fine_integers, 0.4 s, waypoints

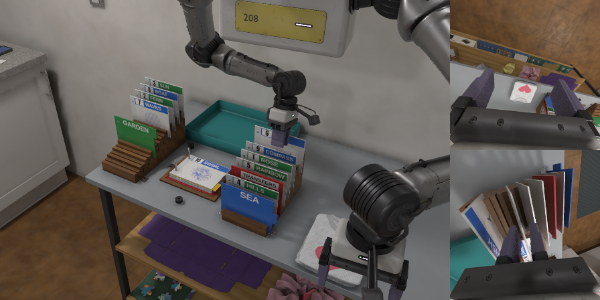R -28 -5 227, 27 0 -96, 95 -16 27, 18. L 536 289 386, 0 0 -100, 0 -100 0, 94. Base. Camera 1016 275 943, -75 -33 -57, -40 92 0
-2799,-503,22683,22497,19065,3059,1813,53565,28941,38642,-31409,0,-1,9400,0,0,0

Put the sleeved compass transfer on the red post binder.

-1792,3947,18224,23520,20819,3,1813,53579,28940,38666,-31415,0,0,9400,2,12,1
